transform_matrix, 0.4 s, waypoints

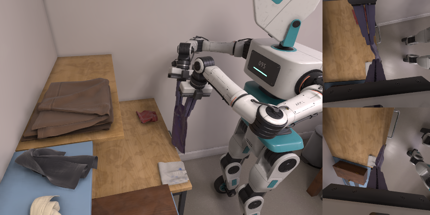R 495 -65 1034, 17 43 -89, -98 -5 -21, 3. L 480 18 1031, 11 -19 -98, -99 -5 -10, 3. Base. Camera 764 756 1575, -18 -81 -55, -98 20 3
right matrix: 0.131 -0.977 0.171 0.495 -0.903 -0.047 0.427 -0.065 -0.409 -0.210 -0.888 1.034; gripper: 0.003
left matrix: 0.028 -0.993 0.112 0.480 -0.981 -0.049 -0.187 0.018 0.192 -0.104 -0.976 1.031; gripper: 0.003
base: 0.000 0.000 0.000

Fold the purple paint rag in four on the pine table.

right matrix: 0.121 -0.977 0.175 0.461 -0.928 -0.048 0.369 -0.068 -0.352 -0.207 -0.913 1.026; gripper: 0.000
left matrix: 0.026 -0.993 0.115 0.456 -0.971 -0.052 -0.235 0.017 0.239 -0.106 -0.965 1.019; gripper: 0.000
